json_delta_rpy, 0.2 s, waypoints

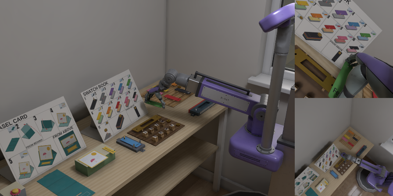R 645 159 109, -3 0 -100, 100 0 -3, 93, tips 16 -18 118, 21 109 115, 4 112 119, -13 110 117, -28 102 98. Base. Camera -493 1775 1135, 53 -72 -45, -81 -59 0

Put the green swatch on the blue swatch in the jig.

{"arm": {"position": {"x": -4.1, "y": 55.6, "z": 0.4}, "rotation": {"roll": 0.1, "pitch": -0.6, "yaw": -1.0}, "thumb": {"thumb_x": -1.9, "thumb_y": 2.0, "thumb_z": 1.0}, "index": {"index_x": 0.0, "index_y": -1.4, "index_z": 1.1}, "middle": {"middle_x": 0.5, "middle_y": -3.8, "middle_z": 1.0}, "ring": {"ring_x": -0.1, "ring_y": -4.3, "ring_z": 1.8}, "little": {"little_x": 0.0, "little_y": 0.6, "little_z": -0.1}}, "base": {"forward": 0.4, "left": -0.5, "turn_left": 0.0}}
